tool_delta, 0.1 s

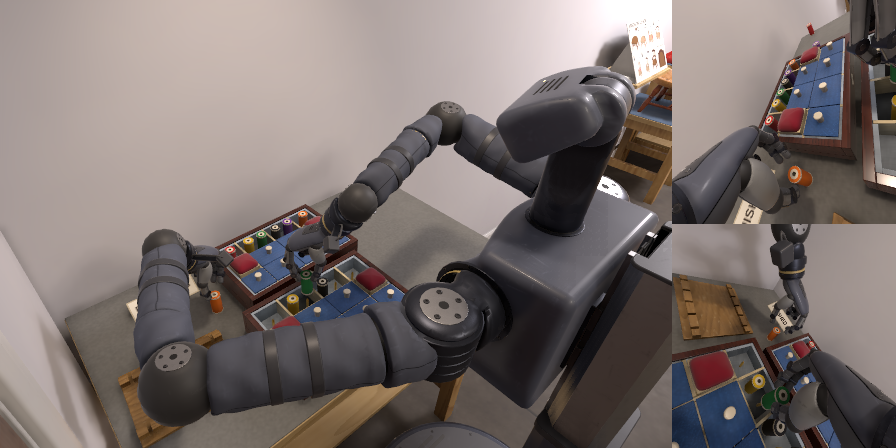R -61 649 676, 0 100 -2, -95 1 30, 17, tips 15 30 124, 25 61 126, 6 63 125, -10 43 56, -22 42 50. L -271 695 687, 0 100 0, -13 0 -99, 38, tips 15 -20 125, 23 -73 126, 6 -73 126, -10 -40 66, -21 -39 59. Base. Camera 776, 0 60 80, 100 0 0

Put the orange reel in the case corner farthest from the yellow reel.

R499501516500500500486t501512497i499493498m500495498r500500500l501499501 L499499519500500500493t500495500i500506500m500505500r500500500l500500500 B500500500
